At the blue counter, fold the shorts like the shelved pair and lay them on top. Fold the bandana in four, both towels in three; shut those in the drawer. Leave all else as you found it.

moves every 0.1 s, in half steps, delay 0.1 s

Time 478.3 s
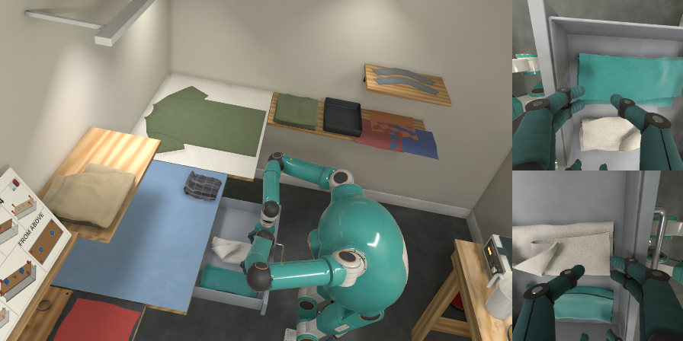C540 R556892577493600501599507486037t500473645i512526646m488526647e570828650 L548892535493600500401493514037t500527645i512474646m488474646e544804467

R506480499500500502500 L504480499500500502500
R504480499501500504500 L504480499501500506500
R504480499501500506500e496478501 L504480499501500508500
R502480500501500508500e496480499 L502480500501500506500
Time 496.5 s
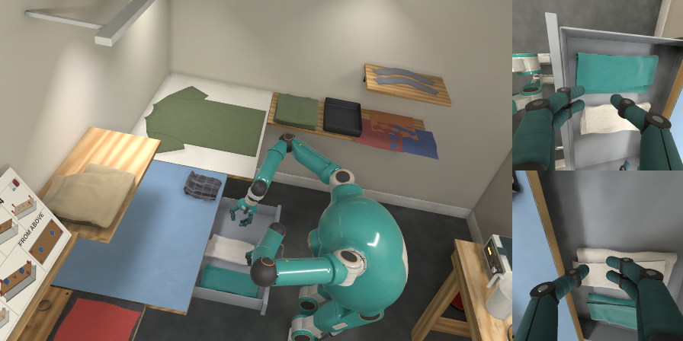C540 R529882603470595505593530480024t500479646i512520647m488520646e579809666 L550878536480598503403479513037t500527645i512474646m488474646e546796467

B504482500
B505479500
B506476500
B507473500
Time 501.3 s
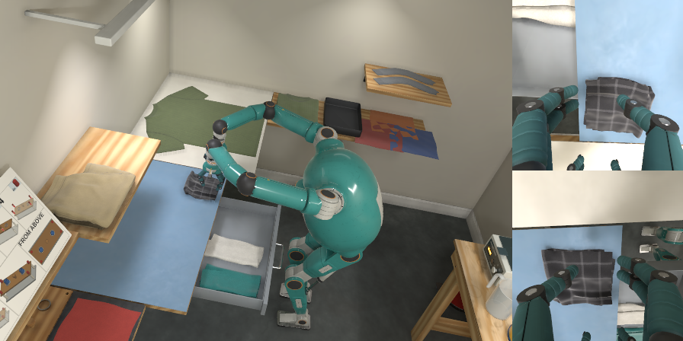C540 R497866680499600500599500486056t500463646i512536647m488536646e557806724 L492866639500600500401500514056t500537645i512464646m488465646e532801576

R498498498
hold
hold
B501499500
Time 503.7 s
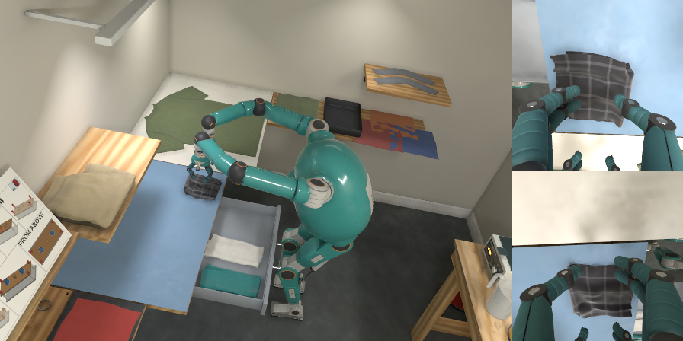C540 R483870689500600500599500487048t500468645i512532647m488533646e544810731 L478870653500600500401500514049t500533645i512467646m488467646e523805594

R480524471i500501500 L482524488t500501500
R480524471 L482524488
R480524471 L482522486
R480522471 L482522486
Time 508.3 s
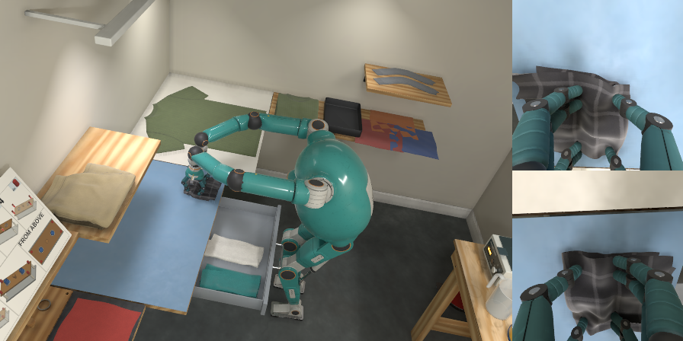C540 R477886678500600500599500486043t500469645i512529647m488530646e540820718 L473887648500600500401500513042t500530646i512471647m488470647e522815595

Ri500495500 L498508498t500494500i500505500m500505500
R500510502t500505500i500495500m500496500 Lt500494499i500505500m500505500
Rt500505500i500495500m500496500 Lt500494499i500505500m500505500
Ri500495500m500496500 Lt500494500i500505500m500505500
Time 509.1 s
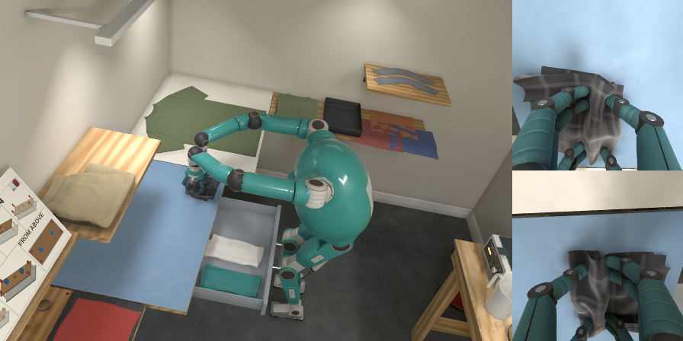C540 R477886678500600500599500486026t500477645i512519647m488522646e540820718 L472887648499600500401499513022t500519646i512480647m488480647e522815595

Rt500504500i500495500m500496500 Lt500495500i500505500m500505500
Rt500504500i500495500 Lt500495500i500505500m500505500
Rt500504501i500495500m500497501 Lt500495500i500505500m500505500
Rt500504501i500495500m500496501 L500508498t500495500i500505500m500505500
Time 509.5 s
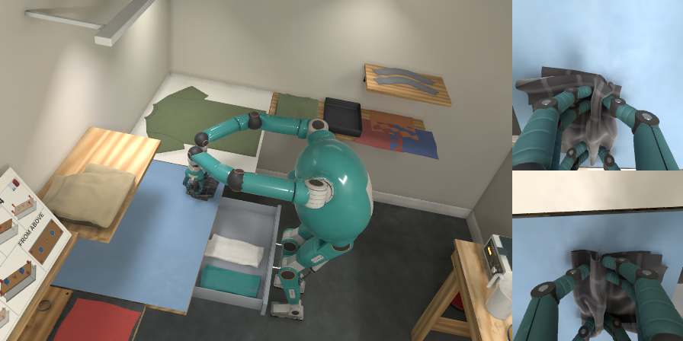C540 R477886678500600500599500486018t500481645i512514647m488518646e540820718 L472887648499600500401499513013t500514646i512484647m488485647e522815595

Rt500505500i500495500 Lt500495500i500505500m500505500
R500510502t500501500i500494500m500495500 L500510500t500494500i500505500m500505500
Ri500494500m500494500 Lt500499500i500506500m500506500
Ri500494500 Lt500500499i500506499m500507499
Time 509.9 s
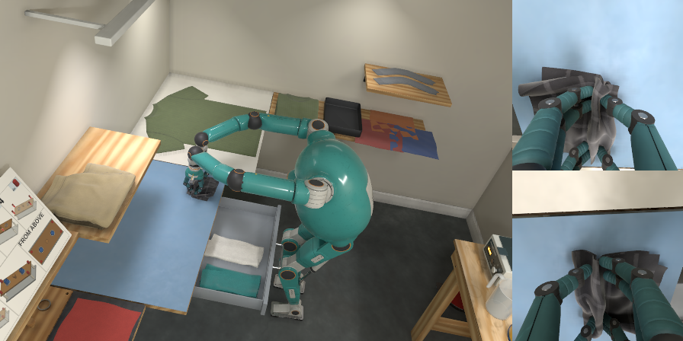C540 R477886678500600500599500486012t500483646i512509647m488515647e540820718 L472886648499600500401499513006t500511646i512487647m488489647e522814595

Ri500493500m500494500 L500510498i500507499m500508499
R500510502i500493499m500494500 Li500507499m500508499
Rm500494500 Lm500508499
Rm500494499 Li500506500m500502499
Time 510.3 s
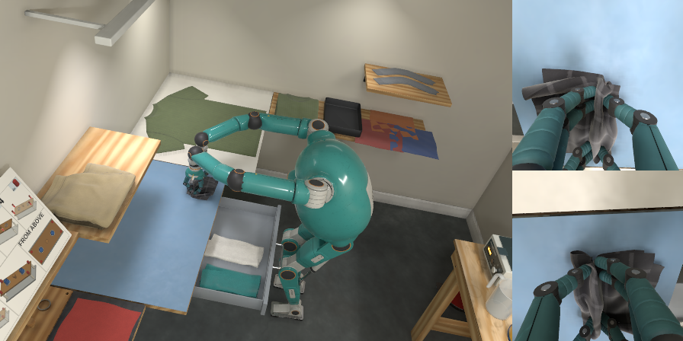C540 R477886678500600500599500487006t500482646i512503647m488508647e540820718 L473886648500600500401500513004t500514646i512492647m488494648e522814595

Rm500494499 Lt500498499i500506499
Rm500494500 L498510500i500502499m500504498
Rm500494500 Lt500492497i500505497m500509497
Rt500504499i500497499m500497499 Lt500486494i500509495m500513495
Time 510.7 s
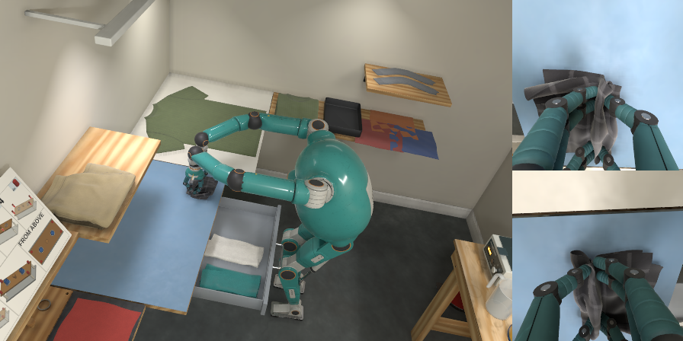C540 R477886678500600500599500487004t500482646i512502647m488505647e540820718 L473887648500600500401500513004t500514646i512493647m488494647e522814595

R498510502t500511496i500492497m500493496 Lt500483492i500512494m500515493
Rt500516493i500489494m500490494
Rt500517493i500488494m500489494
Ri500489494
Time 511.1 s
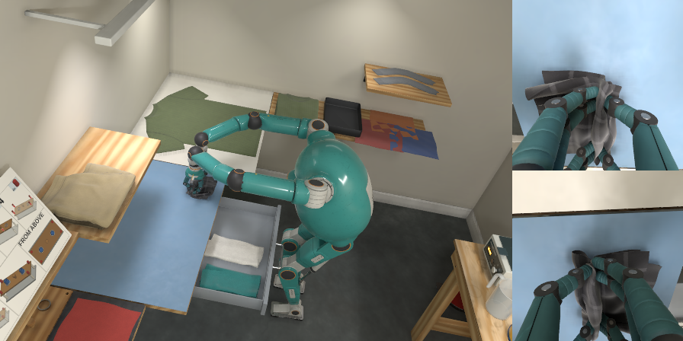C540 R477886678500600500599500487000t500484645i512500646m488503646e540820718 L472887648500600500401500513001t500512645i512495646m488495647e522814595

Rt500515494
hold
R500510502
hold
hold
L498510498
hold
R500512502
hold
R500510502
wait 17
R502504502 L500502498
R503496504 L500494498
R501484504 L498484498498502500500
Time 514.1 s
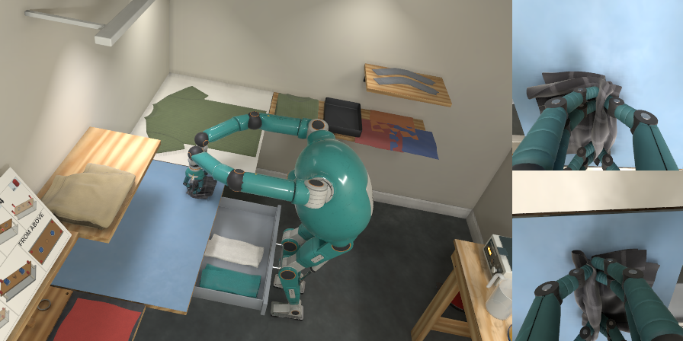C540 R477886678500600500599500487000t500486645i512499646m488503646e540820718 L473886648500600500401500513000t500512645i512495646m488495647e522814594

R502474502 L500474500
R504470501 L504468499
R504470501 L506470497
R506470501 L506470497
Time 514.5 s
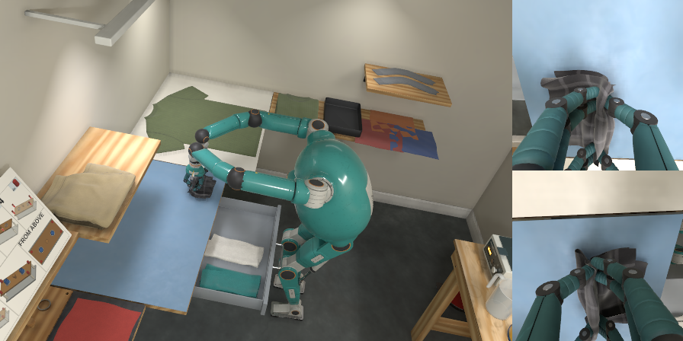C540 R478880679500600500599500486000t500487645i512499646m488502646e540817719 L473880648500600500401500514000t500512645i512495646m488495647e522811594

R508472499500500498500 L508472499
R510472499 L510472499
R510472499 L510470499
R510470499 L510470499
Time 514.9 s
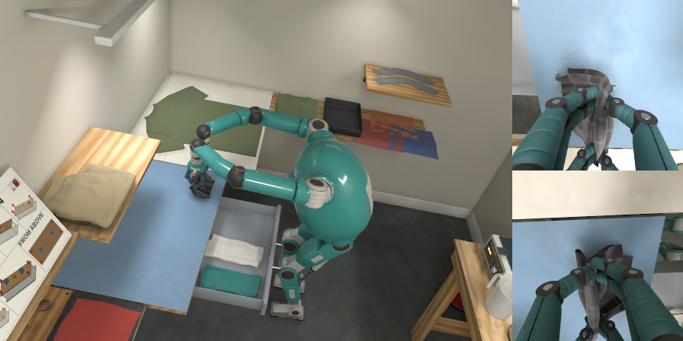C540 R480874679501600500599499487000t500487645i512499646m488502646e540814721 L475874648499600500401500514000t500512645i512495646m488495647e522807592

R512472498 L512474498
R514474498 L514474498500500498500
R514474500 L514472498
R514472500e503478510 L516474498
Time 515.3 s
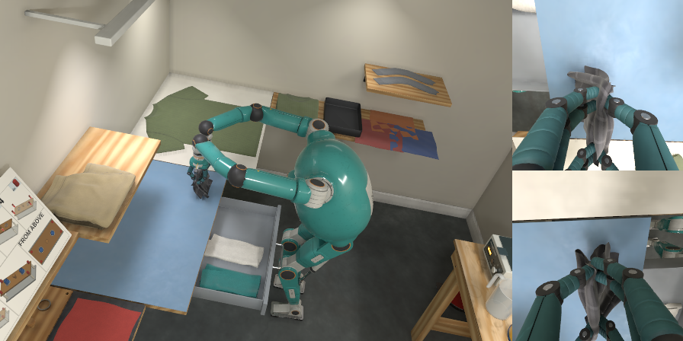C540 R482867678501600500599499486000t500487645i512499646m488502646e541811723 L477868648500600500401500514000t500512645i512495646m488495647e523803589

R516474498 L516476496
R516474498 L516474496
R516474498 L516474498
R516474498 L516474498
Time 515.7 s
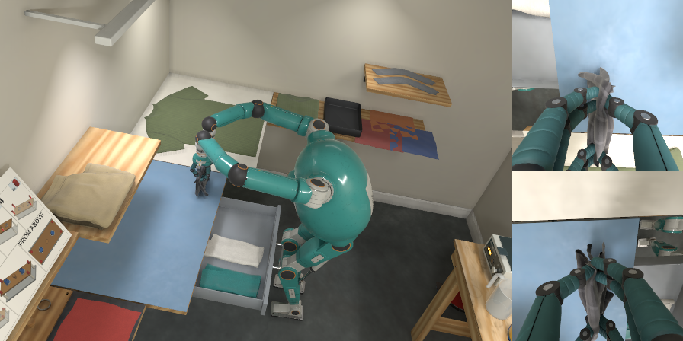C540 R486861678501600500599499486000t500487645i512499646m488502646e542807726 L481862647500600500401500514000t500512645i512495646m488495647e523800587

R516476500 L516476498
R514480500 L514480498
R510486499 L510486499
hold
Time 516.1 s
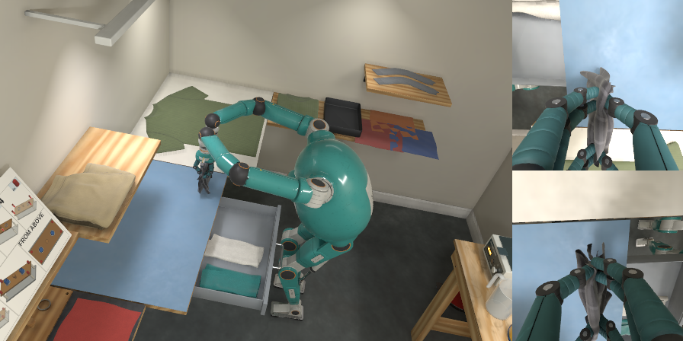C540 R489856677501600500599499487000t500487645i512499646m488502646e543804728 L484857647500600500401500514000t500512645i512495646m488495647e524796584

R500498500 L502498500
hold
hold
hold
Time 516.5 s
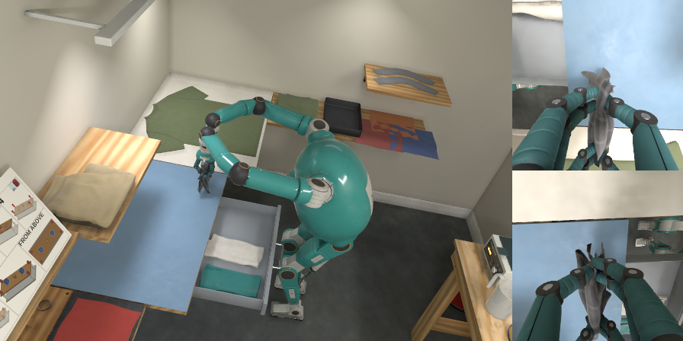C540 R489856677501600500599499486000t500487645i512499646m488502646e543804728 L485856647500600500401500514000t500512645i512495646m488495647e524796584

B499502500
B494507500
B487514500
B480521500
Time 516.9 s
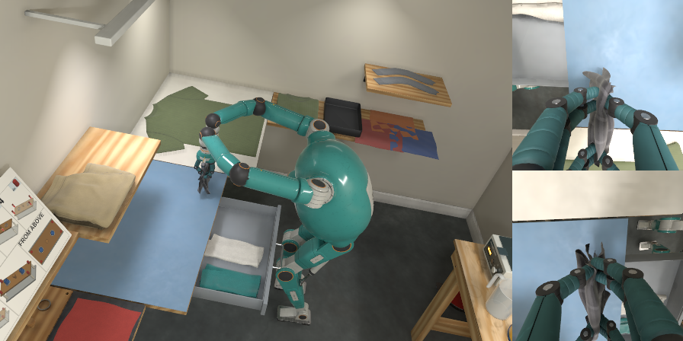C540 R490856676501600499599499486000t500487645i512499646m488502646e544804727 L485857645501600499401501514000t500512645i512495646m488495647e525796583

L503498493 B475527500
B472530500
B471532500
L500500500 B472531500
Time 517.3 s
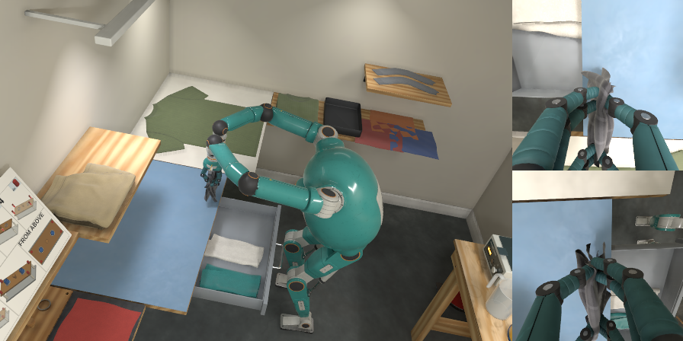C540 R500856662501600500599499487000t500487645i512499646m488502646e553804714 L495856631500600500401500514000t500512645i512495646m488495647e533796570

B474529500
B478524501
B484518501
L498502502498500500500 B490511500
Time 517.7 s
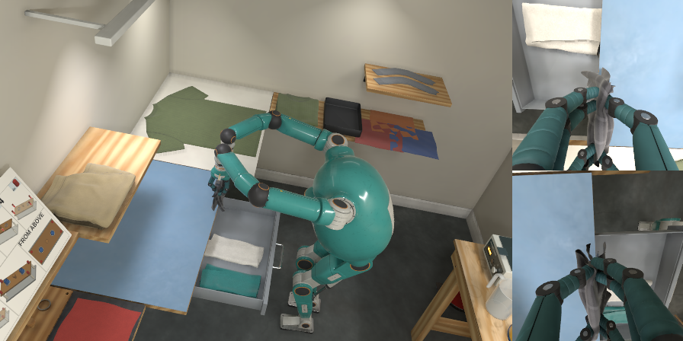C540 R510855647501600500599499487000t500487645i512499646m488502646e563804698 L505856616500600500401500514000t500512645i512495646m488495647e544796554

hold
hold
hold
hold
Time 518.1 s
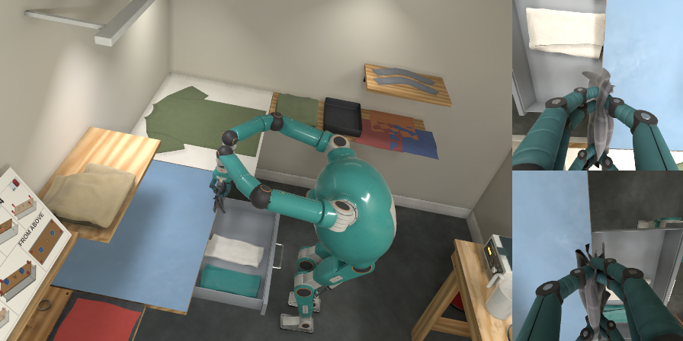C540 R510856647501600500599499487000t500487645i512499646m488502646e564804697 L506856616500600499401500514000t500512645i512495646m488495647e545796553

hold
hold
hold
hold
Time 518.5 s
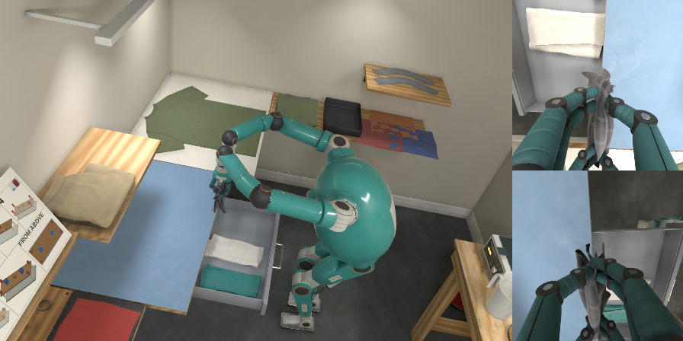C540 R510856646501600500599499487000t500487645i512499646m488502646e564804697 L506856616500600499401500514000t500512645i512495646m488495647e545796553

R510500499 L510500499
R522502497 L522502497
R536502497 L536502495
R544504496 L544504494
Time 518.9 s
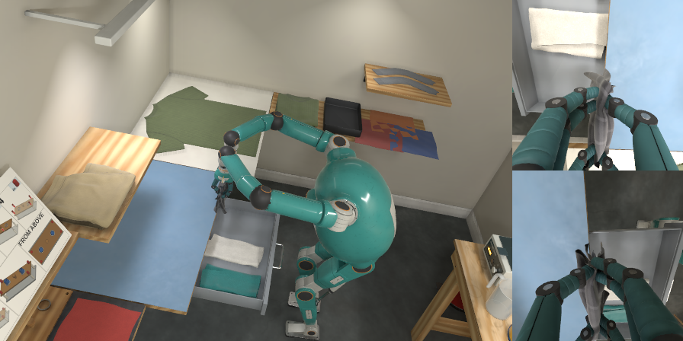C540 R513856646501600500599499487000t500487645i512499646m488502646e565804698 L509857615500600499401500514000t500512645i512495646m488495647e545795552

R548504495 L548504493
R548504493500500500500 L548504493
R548504493 L548504493
R548506495 L548506493502500500500
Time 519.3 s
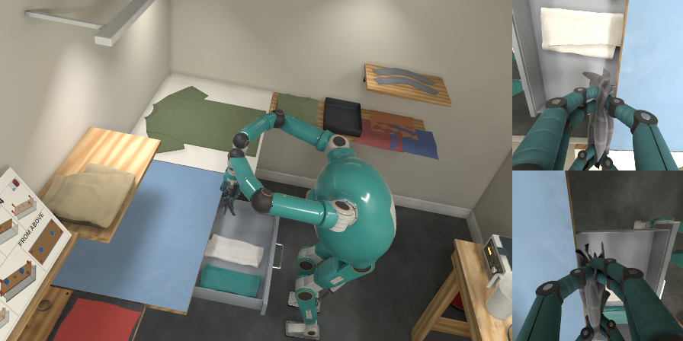C540 R524857645500600500599500487000t500487645i512499646m488502646e567804704 L519858614500600499401500514000t500512645i512495646m488495647e546794546

R548508495e511496521 L548508493
R546510493502500500500e508492513 L545510491
R546510495 L546512493
R546512495 L545514491
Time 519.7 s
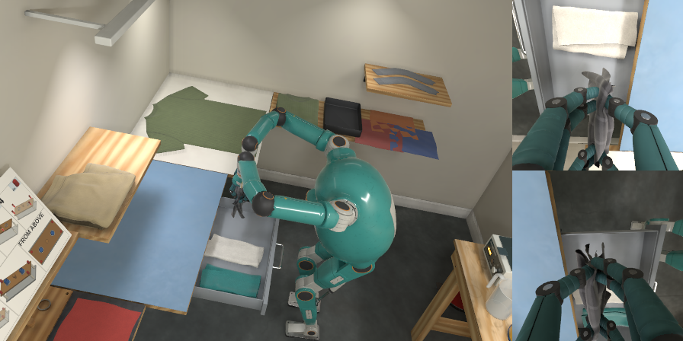C540 R536859643500600501599500487000t500487645i512499646m488502646e569803709 L531860613499600500401499514000t500512645i512495646m488495647e547793540

R546516495 L545514491
R544516494 L546516493
R544516494 L546516493
R546514493 L543516492
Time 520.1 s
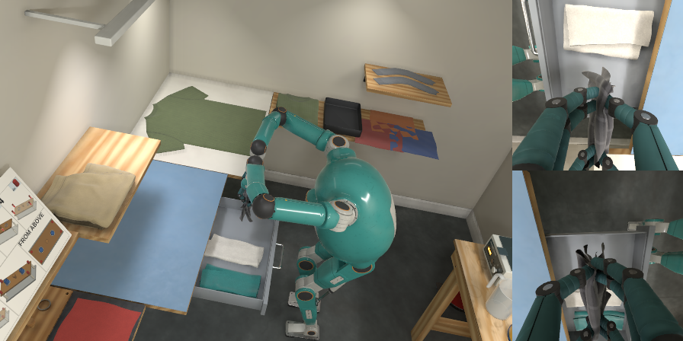C540 R544862642500600501599500487000t500487645i512499646m488502646e570804711 L540863611500600500401500514000t500512645i512495646m488495647e547794539

R546516493 L543516492e503494492
R544518496 L544518494
R542522496 L542522494
R540526496 L540528494
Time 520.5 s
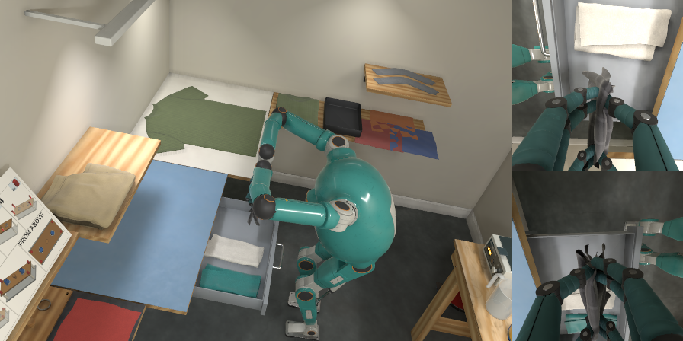C540 R554866641500600501599500487000t500487645i512499646m488502646e571806712 L549867610499600500401499514000t500512645i512495646m488495647e548793537

R536530495 L535530493
R534534495 L533534493
R532536497e501514504 L532538495
R528536498498500500500e500514502 L530536496
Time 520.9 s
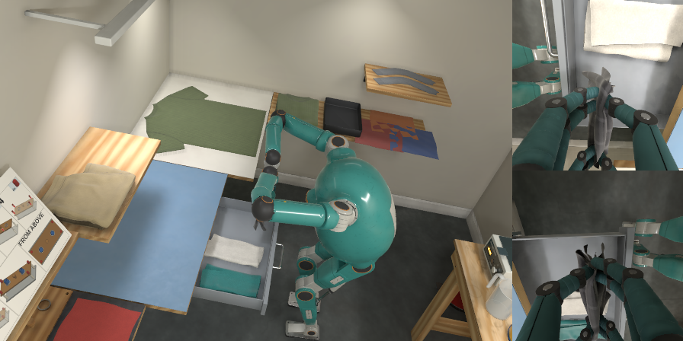C540 R563874639500600500599500487000t500487645i512499646m488502646e571810713 L558875609500600500401500514000t500512645i512495646m488495647e546797538

R524530497 L524528497
R518522497 L516522496
R508510499 L508510497
hold
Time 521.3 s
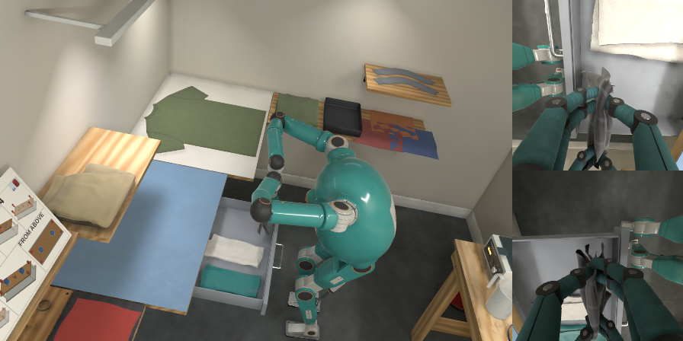C540 R566879639500600500599500487000t500487645i512499646m488502646e571812713 L561879608500600500401500514000t500512645i512495646m488495647e546800539

hold
hold
hold
R498504500 L498506500
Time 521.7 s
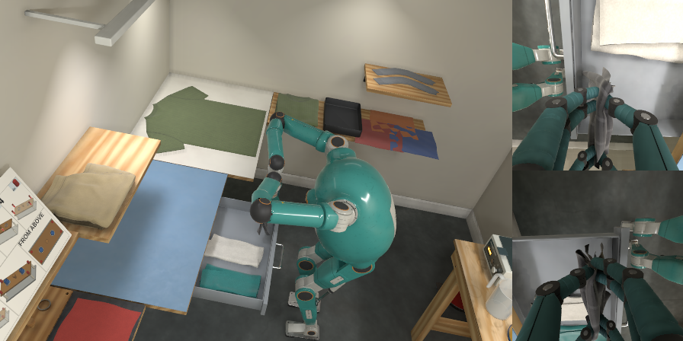C540 R566879639500600500599500487000t500487645i512499646m488502646e571813713 L562879608500600500401500514000t500512645i512495646m488495647e546800539

R496510501 L496510499
R494516499 L494516499
R494518499 L492518497
R492520499 L492520497
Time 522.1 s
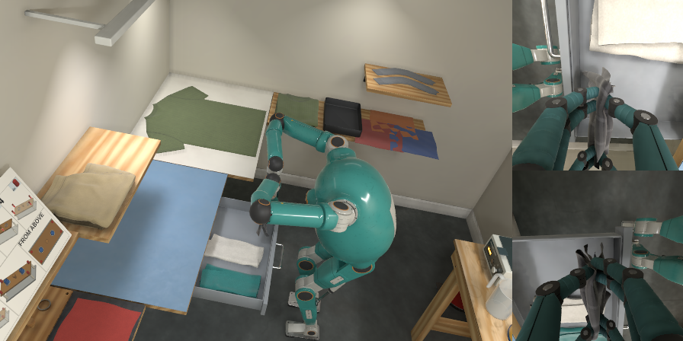C540 R565881639500600500599500487000t500487645i512499646m488502646e570814712 L561882608500600500401500514000t500512645i512495646m488495647e545801539

R490520499502502500500 L490520497500498500500
R488520500 L488520500
R486518502500500500500 L486518500
R486518502 L486518500
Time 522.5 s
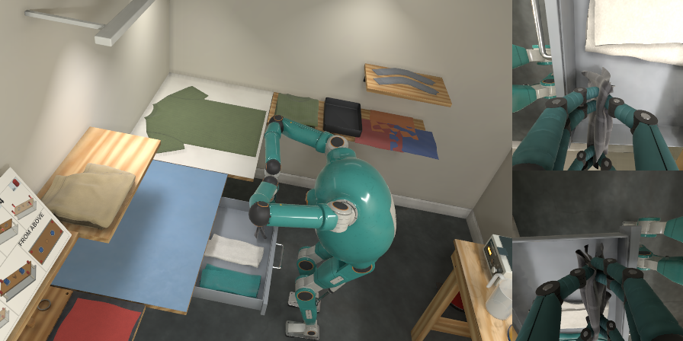C540 R563886638500600501599500486000t500487645i512499646m488502646e570817711 L558886608500600500401500513000t500512645i512495646m488495647e545804539

R486518502 L486518500e500504498
R486516500 L484516500
R484516502 L484516500
R484518502 L484518500
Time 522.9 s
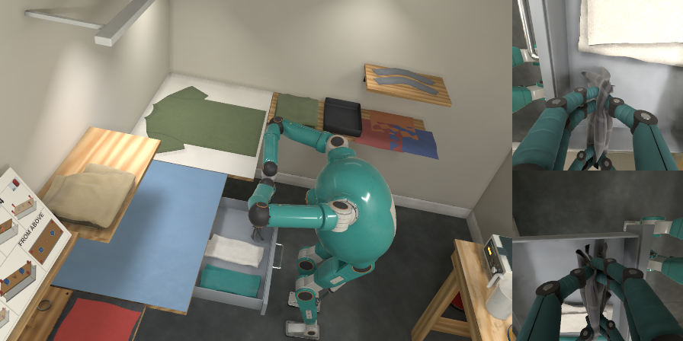C540 R560889639500600500599500486000t500487645i512499646m488502646e570819711 L555890608500600500401500513000t500512645i512495646m488495647e545806539

R484516502 L484516502
R484514502 L484514502
R482514503 L484514500
R484516500 L482516501
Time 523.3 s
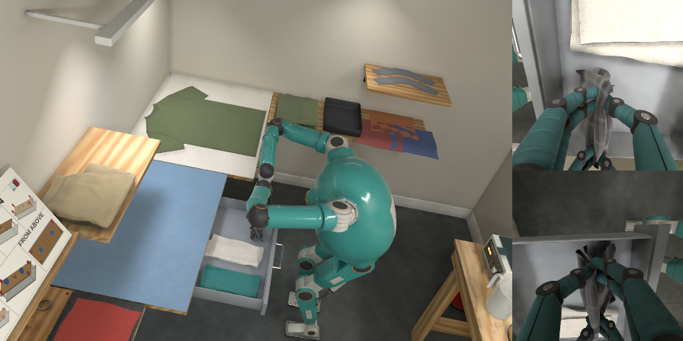C540 R556893639500600500599500486000t500487645i512499646m488502646e570821710 L551894608500600500401500513000t500512645i512495646m488495647e545809539

R484516502 L482516501
R484514502 L484516502
R482514503 L484514502
R484516502 L484514500
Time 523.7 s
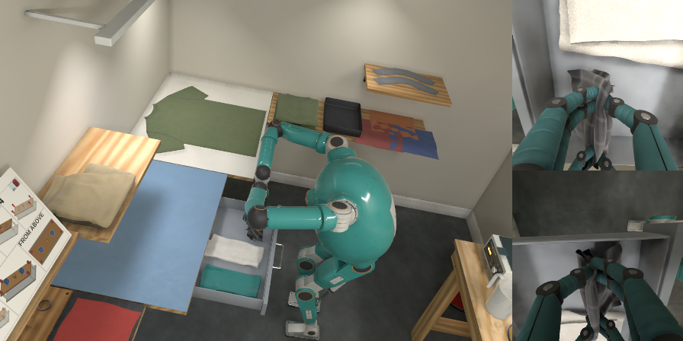C540 R553896639500600501599500486000t500487645i512499646m488502646e570823710 L548897609500600500401500513000t500512645i512495646m488495647e544811540

R484516502 L484514502
R482514503 L482516503
R482514503 L482514503
R484514502 L482514503
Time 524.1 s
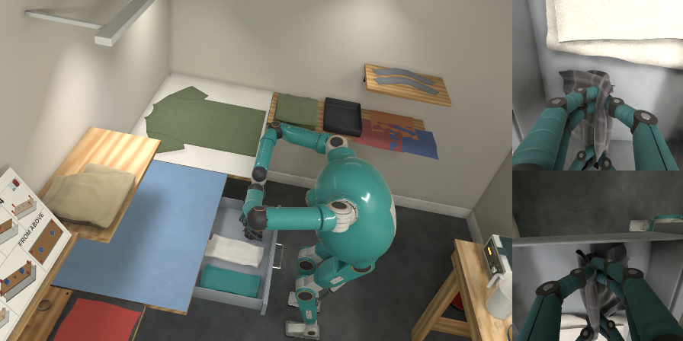C540 R548900640500600501599500486000t500487645i512499646m488502646e569825709 L544901609500600500401500513000t500512645i512495646m488495647e544814541

R482514503 L482514503
R482514503 L482514503
R482514503 L482512503
R482512503 L482512503
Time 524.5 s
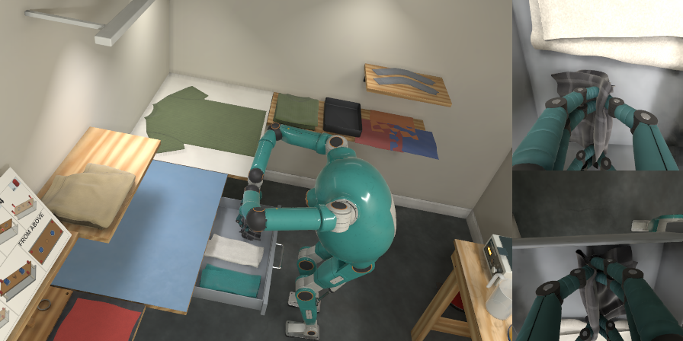C540 R545903640500600501599500486000t500487645i512499646m488502646e569826708 L540903610500600500401500513000t500512645i512495646m488495647e544815542

R482512503 L482512503502500500500
R482512503 L482514503
R482512503 L482512503500500500500
R480512503 L482512503
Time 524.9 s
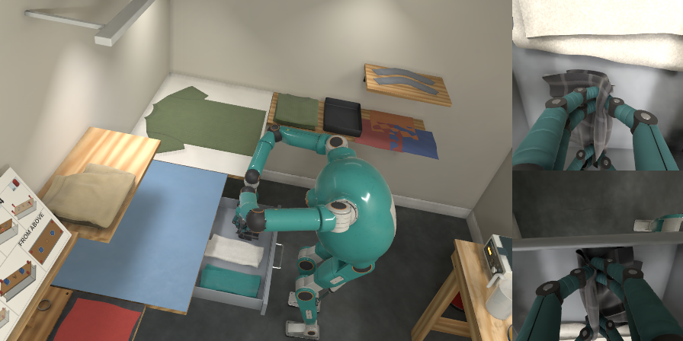C540 R541905641500600501599500486000t500487645i512499646m488502645e569828707 L536906610500600500401500513000t500512645i512495646m488495647e544817542

R480512503 L480512503
R486510502 L484510502
R490506501 L490506501
R494502501 L494502501
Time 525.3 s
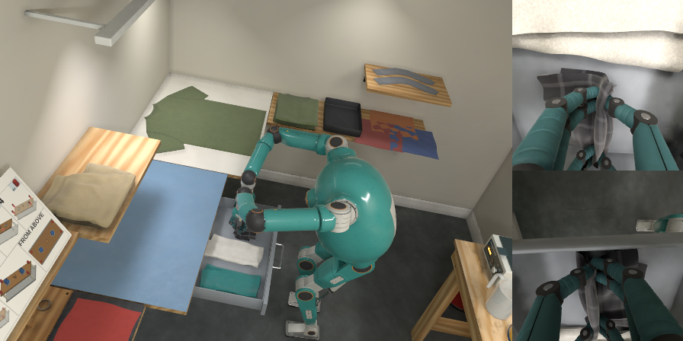C540 R537908642500600501599500486000t500487645i512499646m488502645e568829706 L533909611500600500401500513000t500512645i512495646m488495647e544819544

hold
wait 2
R500508498 L500506500
R498518498498500500500 L498516500
R498520498 L498518500500502500500
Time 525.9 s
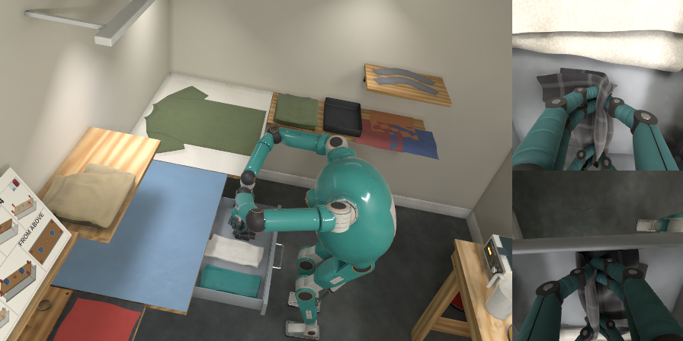C540 R537908641500600501599500486000t500487645i512499646m488502645e568830705 L532909611500600500401500513000t500512645i512495646m488495647e544820544

L498510500
R498506500 L500506498
hold
R500502500
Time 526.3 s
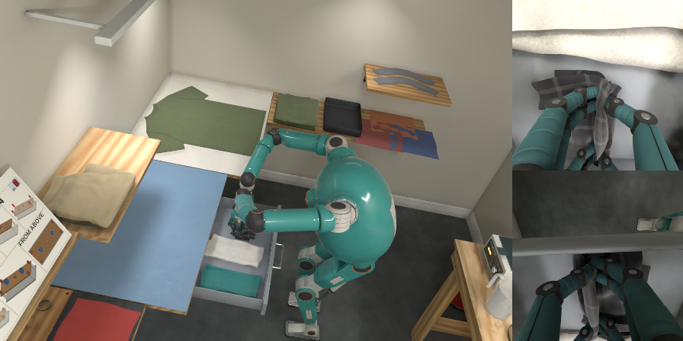C540 R536911641500600500599500486000t500487645i512499646m488502645e569832705 L532911611500600500401500514000t500512645i512495646m488495647e544821545

hold
hold
R500504500
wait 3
R498502502t500510496i500494497m500494497 L498502500t500488495i500507497m500510495
R494502503t500498499i500510501m500509501 L494502501t500501498i500493500m500495499
R492502501t500484501i500528502m500523502 L492502501t500516500i500477501m500483499
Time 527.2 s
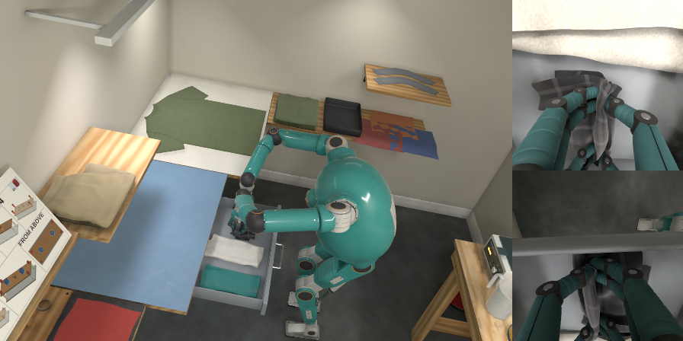C540 R536911641500600500599500486000t500487645i512499646m488502645e569832705 L532912611500600500401500514000t500512645i512495646m488495647e544821545

R492502501t500479501i500533501m500527501 L492502501t500522501m500477500
R492500501t500482501m500524500 L492500503t500520501i500478500m500478500
R492500499 L492500503t500510500i500488500m500484500
R492500499m500507500 L492500501
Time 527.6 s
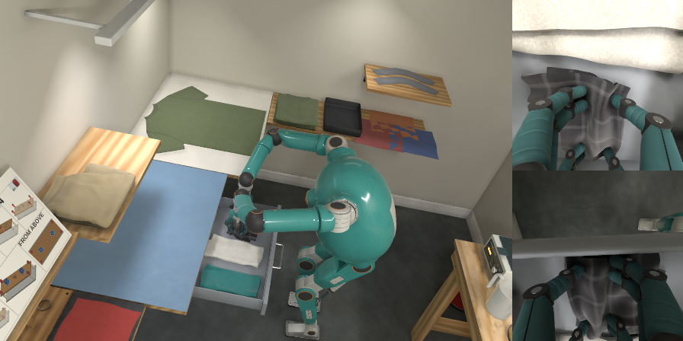C540 R535911642500600500599500486041t500469645i512528647m488526647e568832704 L530912611500600500401500514039t500531646i512474647m488475647e544822545

R492500501t500499500 L492500501m500496500
R492500501 L492500501
R492502501 L492502501
R492502501 L492504501
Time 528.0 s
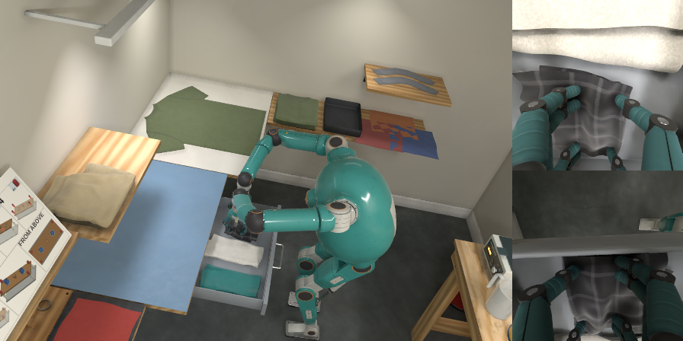C540 R533912642500600500599500486050t500466645i512533647m488533647e568832704 L528912611500600500401500514050t500534645i512467647m488467646e544822546

R492504501 L492504501
R492504499 L492504501
R492504501 L492504501
R494504501m500499500 L492504501
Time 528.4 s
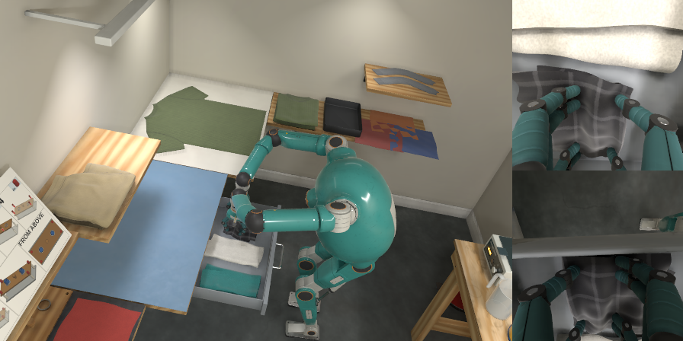C540 R531912642500600500599500486051t500466645i512533647m488534647e568832703 L527913611500600500401500514050t500534645i512467647m488467646e544823546

R496504501
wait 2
R498502502
Lt500500501m500500501
hold
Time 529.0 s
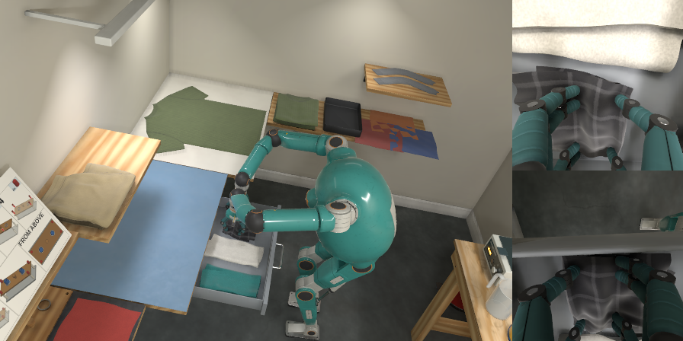C540 R530912642500600499599500486050t500466645i512533647m488533646e568832702 L526913612500600500401500514050t500534646i512467646m488467647e544823547

Lm500501501
hold
Lm500501500
R500498502 L500498498
R502490502 L500490498
R504478499 L502478500500498502500
R506468499502500502500 L506470499t500500499
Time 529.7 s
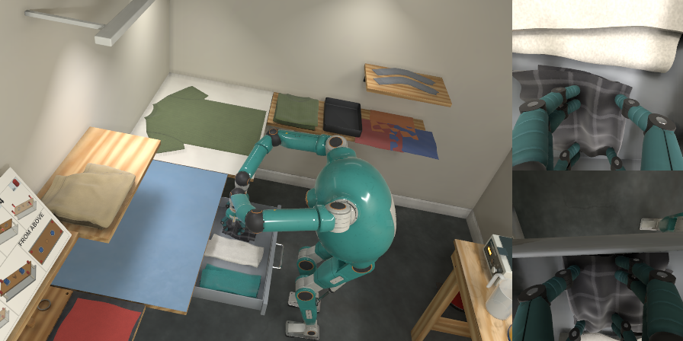C540 R531911642500600500599500486050t500466645i512533647m488533646e568832703 L526911611500600500401500514050t500534646i512467647m488467647e544822546

R508466501 L510466499
R510466499 L512466498
R512468498 L510466499
R512468498 L512468496
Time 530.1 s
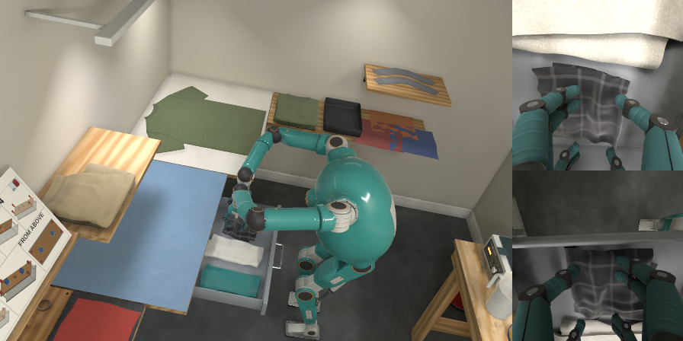C540 R532903642499600501599501486050t500466645i512533647m488533646e568828705 L528904611499600500401499513050t500534645i512467647m488467647e544818544

R514468500 L513468494
R514468502 L511468494
R512468502 L513470492
R514468502 L513470490
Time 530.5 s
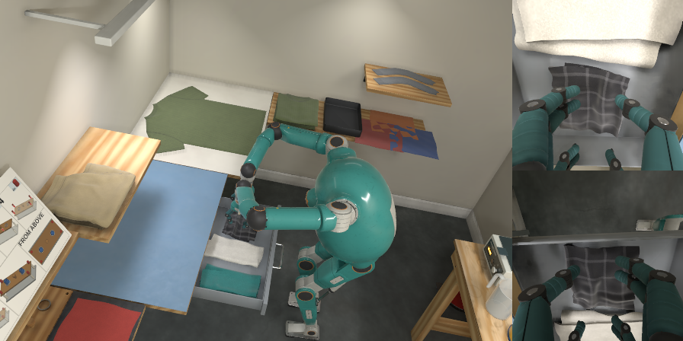C540 R535896642499600500599501486050t500466645i512533647m488533646e568824707 L530897610499600500401499513050t500534645i512467647m488467647e544814542

R515470504 L513468490
R515470504 L515470490
R515470504 L515470490
R515470504 L513470490
